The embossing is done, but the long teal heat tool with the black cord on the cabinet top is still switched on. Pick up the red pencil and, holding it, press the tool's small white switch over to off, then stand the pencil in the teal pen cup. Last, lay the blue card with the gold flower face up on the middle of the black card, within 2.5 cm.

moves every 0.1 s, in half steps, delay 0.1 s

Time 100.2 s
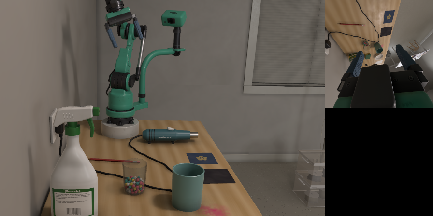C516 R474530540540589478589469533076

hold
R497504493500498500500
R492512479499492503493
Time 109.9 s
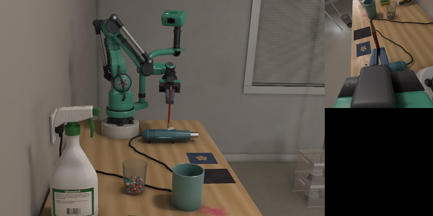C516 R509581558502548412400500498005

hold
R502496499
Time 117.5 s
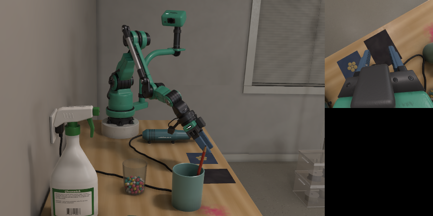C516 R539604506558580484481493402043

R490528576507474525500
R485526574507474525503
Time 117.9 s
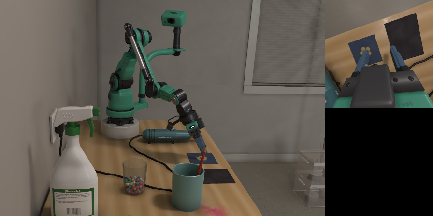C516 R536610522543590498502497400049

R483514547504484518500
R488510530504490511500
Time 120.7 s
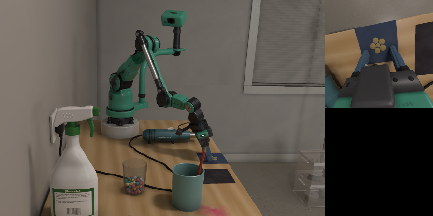C516 R543620531534594504511500401049

R522506502
R522506502
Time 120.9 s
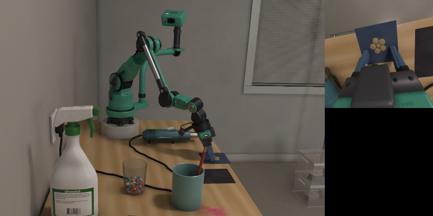C516 R545620531534594504511500401049

R522506502
R522506502
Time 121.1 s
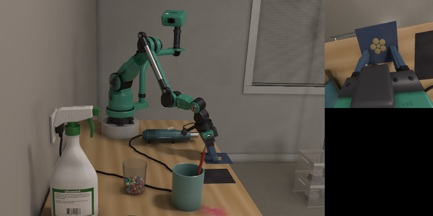C516 R547620531533594504511500401049

R520506503
R516506503
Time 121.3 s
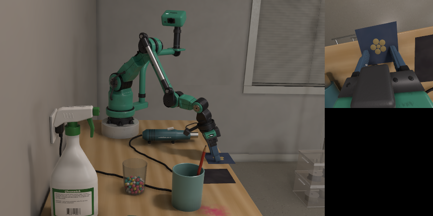C516 R549620531534594504511500401049

R511506502
hold
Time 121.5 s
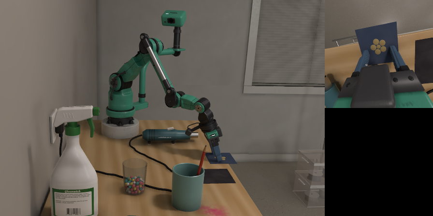C516 R550620532534594504511500401049

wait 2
R502500499
R503494501498500501500
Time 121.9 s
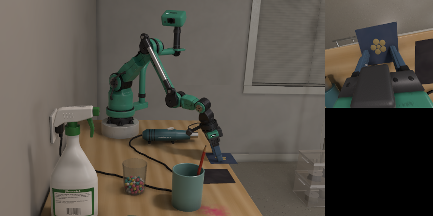C516 R551620532534594504511500401049

R503486503492502501500
R505482507484504504500
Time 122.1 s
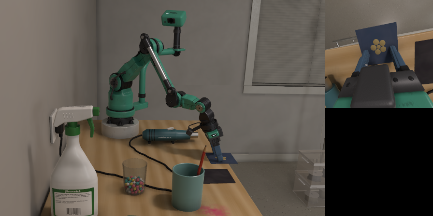C516 R551619532533594502511499401049

R506488511477504507500
R509496512471504507500
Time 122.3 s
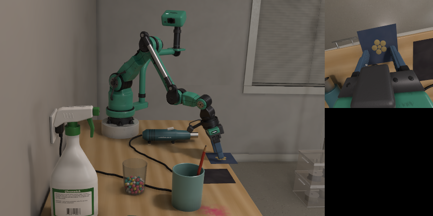C516 R552617533532595495509492401049

R509498514468506506500
R509498514466506506500
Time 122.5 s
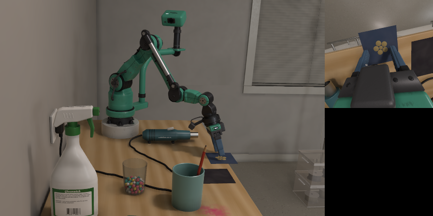C516 R553617534529594483508480402049

R509498514467506508500
R511498513467506508500
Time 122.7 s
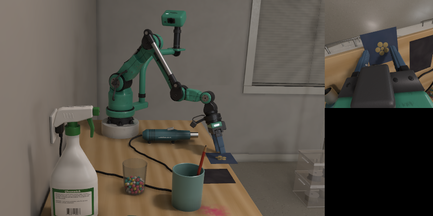C516 R554617536526592470507468406049

R512498515464506507500
R510496515466504506500
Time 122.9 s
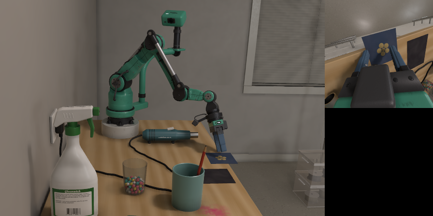C516 R555617537522588458505456411049

R513498517466506506500
R513498517466506506500
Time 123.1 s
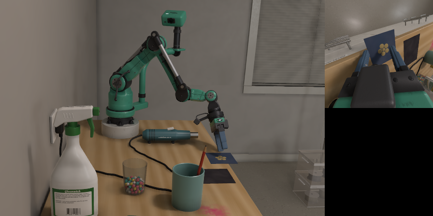C516 R556616539519582446506444417049

R515500518466506506500
R515500516467506504500
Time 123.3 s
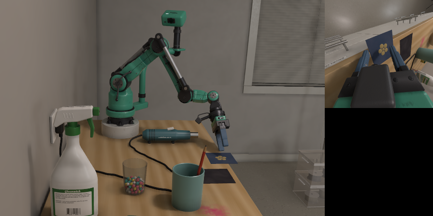C516 R557615540515574435506434425048

R515500518469506503500
R513500517473506502500
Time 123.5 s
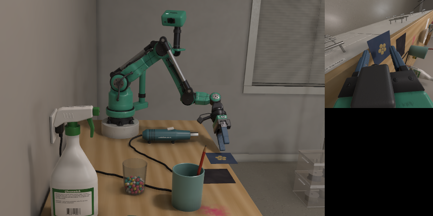C516 R558615542513566426506425435049

R508498510479504501500
R505498507486502503500
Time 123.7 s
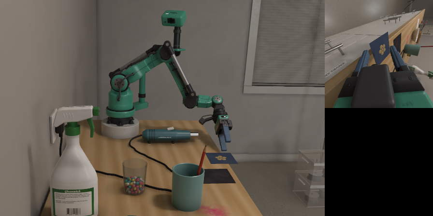C516 R559614544510558419505419442049

hold
hold
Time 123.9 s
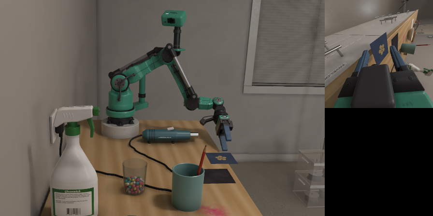C516 R560614545509555417506416446049

hold
R500504494
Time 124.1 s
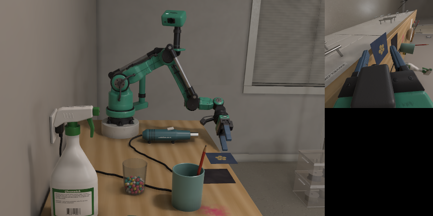C516 R560614545509555417506416446049

R501510485
R503516473
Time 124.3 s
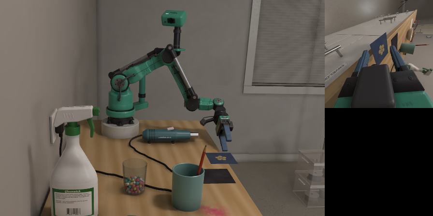C516 R560615543509555417506416446049

R503520469
R502518471
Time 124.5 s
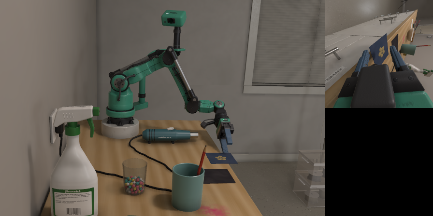C516 R560617539509555417506416446049

R502512482500500500497
R501502491
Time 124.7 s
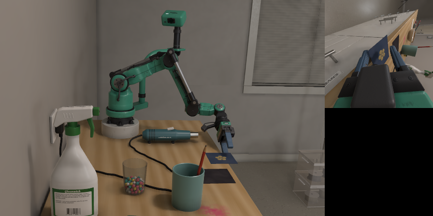C516 R560619537509555417506416446049

R500490496500500500485
R501478497
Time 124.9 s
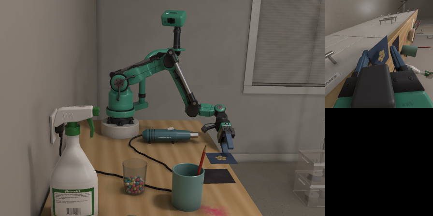C516 R560618537509555417506416446035

R501470497500500500483
R500470496
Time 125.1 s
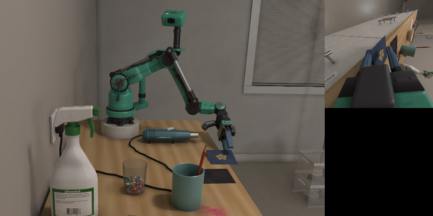C516 R561615536509555417506416446018

R499476496500500500494
R499484498
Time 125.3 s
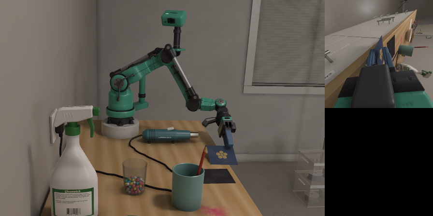C516 R560612536509555417506416445012

hold
R502498499
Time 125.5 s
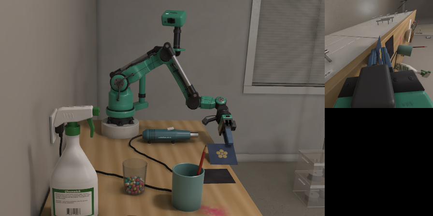C516 R560611536509555417506416445012

R500498500498500501488
hold
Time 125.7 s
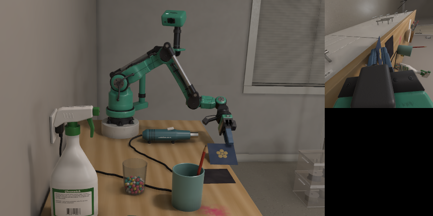C516 R561611536509554417506416446000

R500500500
R500496500
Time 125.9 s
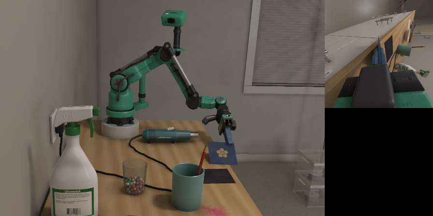C516 R560611536509554416506416447000

R500490500502500499500
R500488500
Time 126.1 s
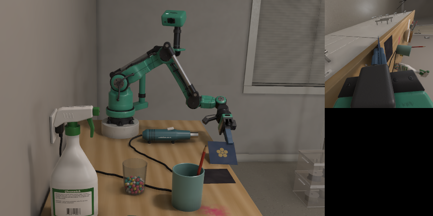C516 R560610536509554416506416446000

R500488500
R500492500
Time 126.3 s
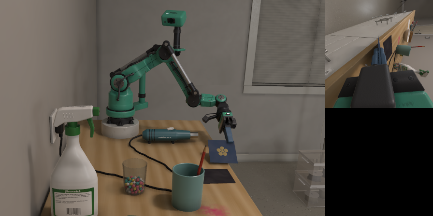C516 R560608536509554417506416446000

hold
hold
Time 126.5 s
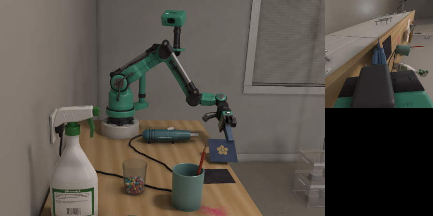C516 R560608536509555417506416446000

R495500487
R489498472
R481498449499498498500
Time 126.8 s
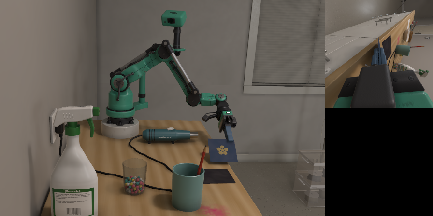C516 R560608534509554417506416446000

R473498433
R468496420501496497500
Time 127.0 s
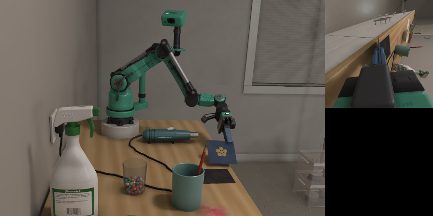C516 R557608528510554417506416446000

R464496415
R465498419499496498500
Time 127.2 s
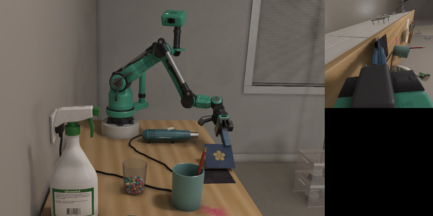C516 R554607518512555417506416446000

R469500428
R478506448
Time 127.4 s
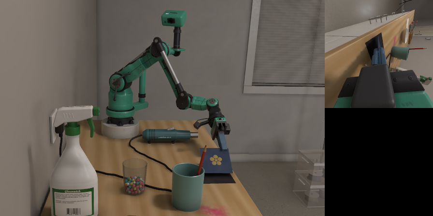C516 R550607510513554417506416446000

R486512469
R493514486
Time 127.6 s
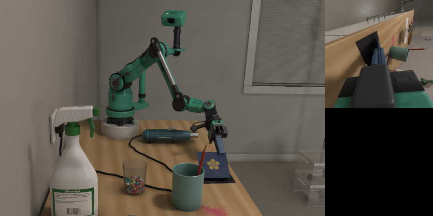C516 R548608505513554417506416446000

R498510494500500500514
R500506500
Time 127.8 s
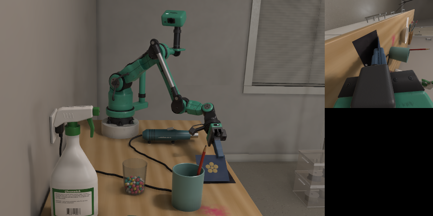C516 R547610504513554417506416446000

hold
hold
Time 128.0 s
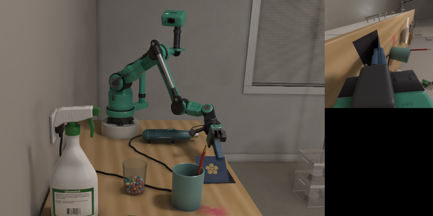C516 R547610504513554417506416446000

hold
hold
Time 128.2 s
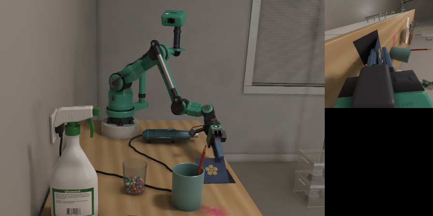C516 R547610504513554417506416446014

R500500500500500500504
R501504502
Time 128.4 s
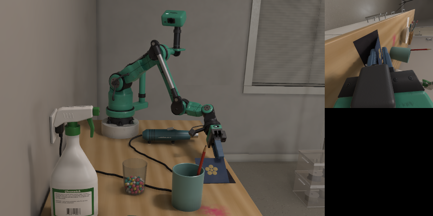C516 R547610504513554417506416446018

R501512504500500500504
R500520506
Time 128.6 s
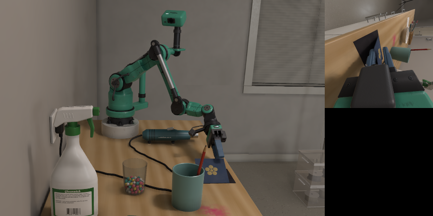C516 R547611504513554417506416446022

R498524507
R498520505
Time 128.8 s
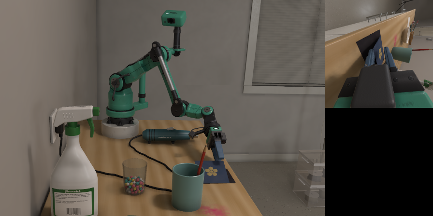C516 R547613505513554417506416446022

R500514504
R501508502
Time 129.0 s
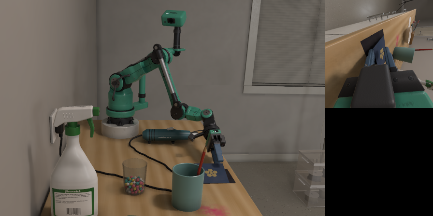C516 R547615505513554417506416446022

hold
hold
